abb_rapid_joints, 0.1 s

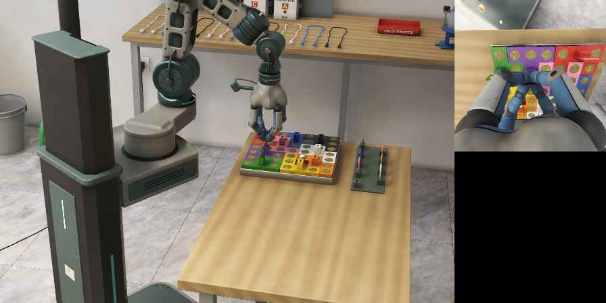R joints -23 81 -2 132 0 50 -46, 354 -159 892, -1 1 -100, 98 -20 -1, 4, tips 0 -10 157, 11 0 157, 0 12 157, -13 0 157. Torso joints 538. Base. Camera -1010 -1463 1740, 61 66 -43, 73 -68 1
MoveAbsJ [-23.4,80.9,-1.5,132.1,0.3,50.4,-46.3], vmax, fine, tool0;
g_MoveTo 3.6;
Set_thumb [0.0,-10.2,157.3];
Set_index [11.4,0.0,156.7];
Set_middle [0.0,12.4,156.6];
Set_ring [-13.2,0.0,156.7];
Set_torso [538.1];
Set_base [0.0,0.0,0.0];

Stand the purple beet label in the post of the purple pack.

MoveAbsJ [-23.4,80.8,-0.9,132.6,0.3,49.2,-46.3], vmax, fine, tool0;
g_MoveTo 0.0;
Set_thumb [0.0,2.6,149.9];
Set_index [-5.6,-1.0,147.7];
Set_middle [-1.0,-3.6,147.6];
Set_ring [3.8,-1.0,147.8];
